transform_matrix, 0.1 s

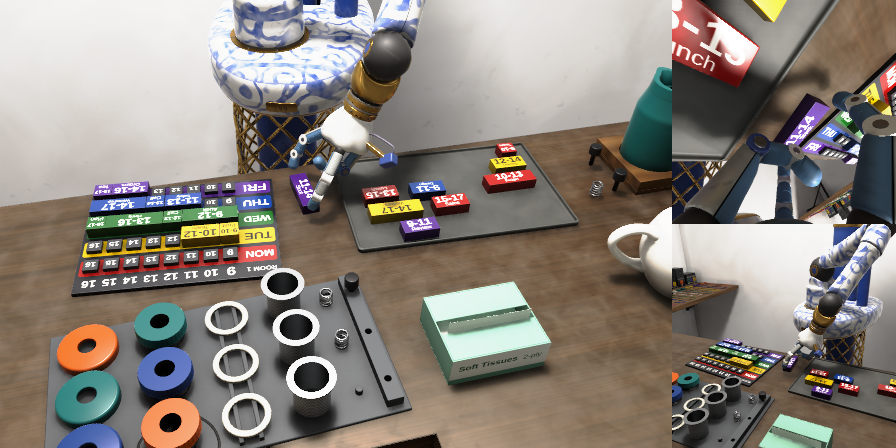R 398 122 22, 15 -40 -90, 31 -85 43, 92, tips 0 26 96, 59 34 147, -58 34 147. Base. Camera 1272 171 706, -75 -2 -66, -4 100 1
matrix: 0.937 0.315 0.154 0.398 0.350 -0.847 -0.400 0.122 0.004 0.429 -0.903 0.022; gripper: 0.092; thumb: 0.000 0.026 0.096; index: 0.059 0.034 0.147; middle: -0.058 0.034 0.147
base: 0.000 0.000 0.000

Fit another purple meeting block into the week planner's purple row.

matrix: 0.937 0.336 0.099 0.401 0.350 -0.896 -0.273 0.115 -0.003 0.290 -0.957 0.032; gripper: 0.091; index: 0.058 0.034 0.147; middle: -0.059 0.034 0.146
